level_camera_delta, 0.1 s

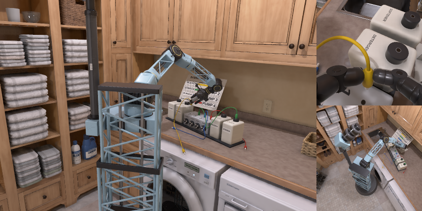R 287 509 1939, -66 64 39, 49 -3 87, 10, tips 0 -19 157, 30 95 177, 0 14 160, -30 94 176. Base. Camera 1669, 1 27 96, 100 -2 0

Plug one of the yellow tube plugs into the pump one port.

R503514500496506501490t500515492i500499500m500475484r500500501 B500500500
